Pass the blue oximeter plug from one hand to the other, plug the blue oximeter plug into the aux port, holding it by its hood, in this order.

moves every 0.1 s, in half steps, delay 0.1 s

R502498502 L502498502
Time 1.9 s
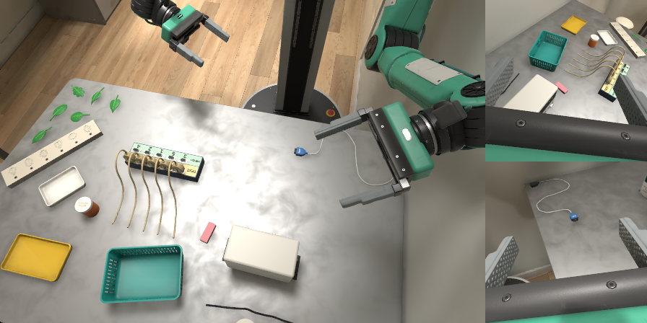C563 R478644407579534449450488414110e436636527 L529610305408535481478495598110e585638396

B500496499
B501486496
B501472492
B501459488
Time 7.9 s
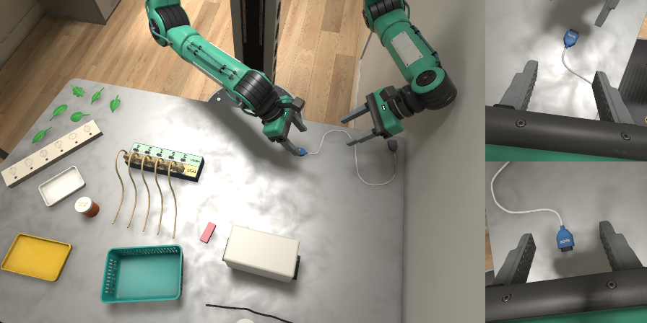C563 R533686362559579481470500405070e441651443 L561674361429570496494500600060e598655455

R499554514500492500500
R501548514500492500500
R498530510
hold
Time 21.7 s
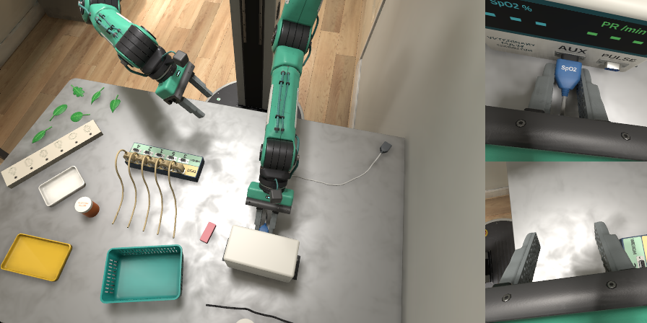C563 R470664379559579485476500403060e388648461 L505699301483571432403500524024e529656430

L500498500
L500498504
hold
hold
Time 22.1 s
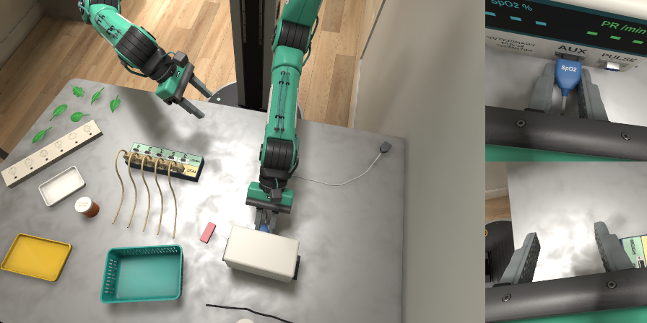C563 R470664379559579485476501403060e388648461 L505699301483571431403500524024e529657431

L500498504
hold
L500498504500500500524
hold
hold
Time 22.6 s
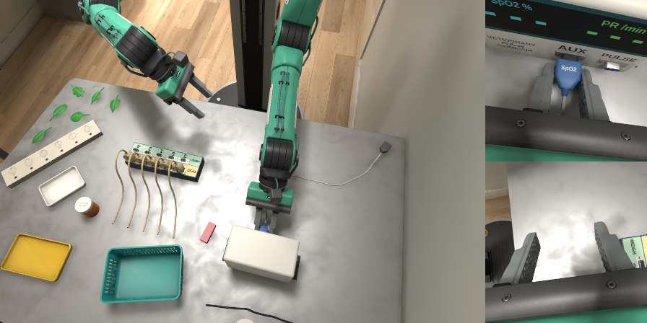C563 R470664379559579485476501403060e388648461 L505699301483571431403500524036e529657431

hold
hold
hold
L507466516e507506512
R502498502 L513434531e509510526
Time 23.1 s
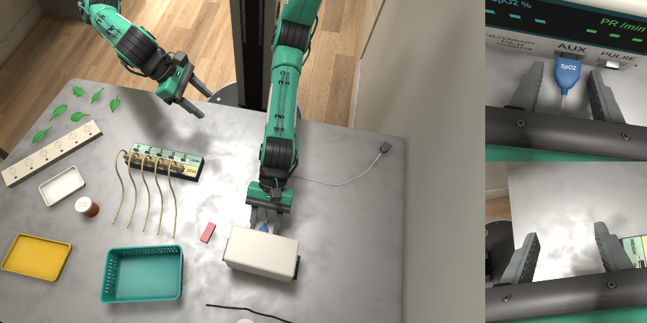C563 R470664379559579486476501403060e388648461 L505699301483571431403500524048e529657431

L524420535e509510526
L531424531e509508518
L543426522e514506509
L551430520e506502506
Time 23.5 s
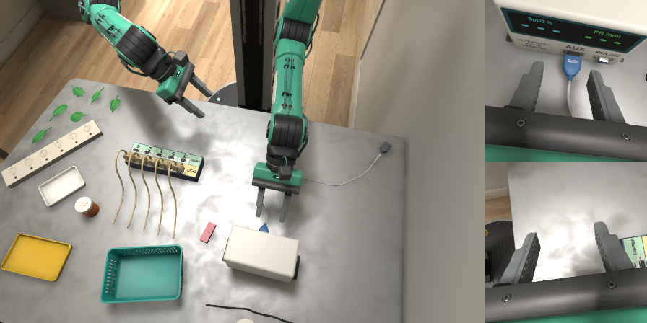C563 R470664379559579485476500403060e388648461 L510683308483570431403500524048e531659437

L553430518e504500502
L549436518
L531458513
L512484505
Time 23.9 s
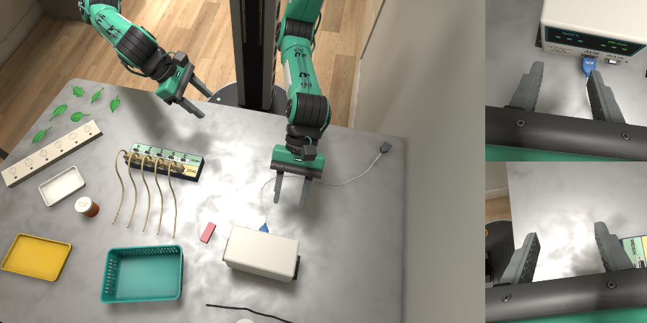C563 R470664379559579485476501403060e388648461 L521670311483570431403500524048e533660438

hold
hold
L537508526506496490460e495504514
L572518551509492482460e499508532
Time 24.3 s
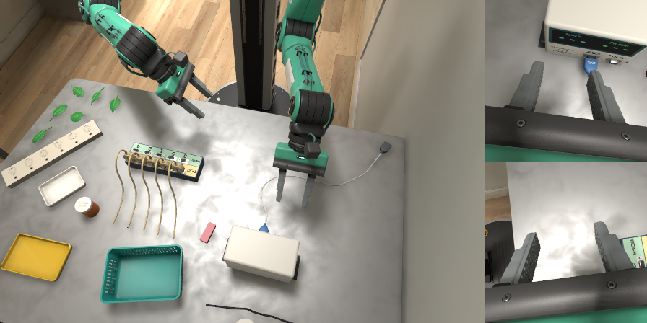C563 R470664379559579486476501403060e388648461 L522669312484571431403501524048e533660438

L589524564513492477460e504510540
L591522564513492477477e516510535
L591524564513492477500e526510535
L593524562513490475500e534510537
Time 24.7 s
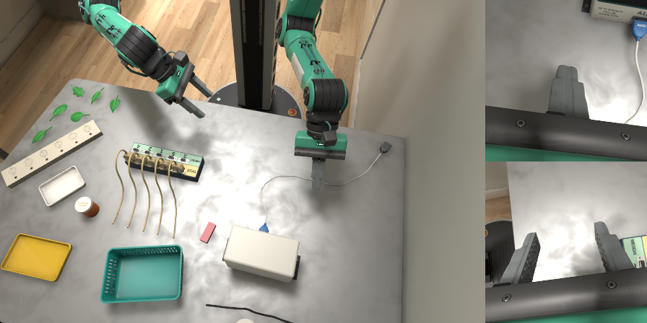C563 R470664379559579485476500403060e388648461 L540675324500578438403514519000e534662446

L591524562513490475500e534508535
L589522564515490477500e528508535
L589522564515492477500e499502532
L589520562513492477500e495502532
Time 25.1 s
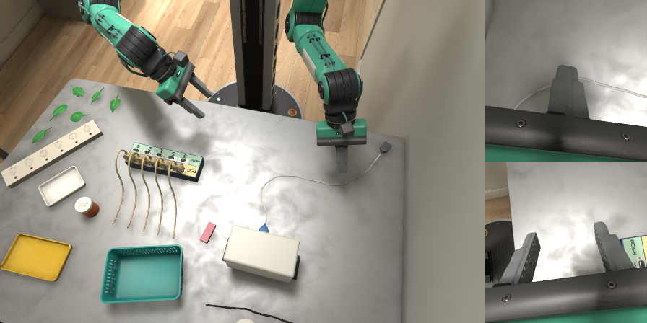C563 R470664379559579485476501403060e388648461 L559680337517582446405529514000e541664454

L587522564513490475500e514504535
L589520564513490475500e532504537
L591520564513492477500e536502536
L591520564513492477500e536502536
